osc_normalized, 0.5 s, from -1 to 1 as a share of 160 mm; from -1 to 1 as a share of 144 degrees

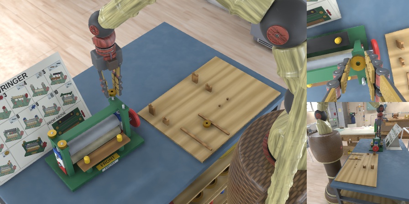R 656 158 1072, -1 1 -100, -23 -97 0, 27. Base. Camera -245 782 2110, 52 -47 -71, -70 -71 -4

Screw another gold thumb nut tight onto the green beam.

[0.004, 0.000, -0.048, 0.000, 0.000, 0.000, 0.70, 0.000, 0.000, 0.000]
